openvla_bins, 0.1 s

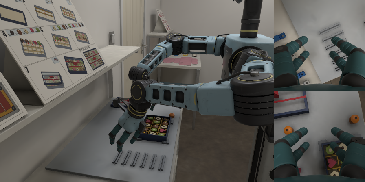R 51 69 1224, 20 65 74, 92 13 -37, 48, tips 19 -32 131, 19 32 131, -19 32 131, -19 -32 131. L -48 170 814, -33 77 54, 62 -25 74, 48, tips 19 32 131, 19 -32 131, -19 -32 131, -19 32 131. Base. Camera 1364, 1 -95 -32

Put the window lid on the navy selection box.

125 126 134 128 114 123 108 128 128 128 128 128 128 128 128 128 128 128 128 128 128 128 128 128 128 110 128 128 128 128 128 128 128 128 128 128 128 128 128 128 128
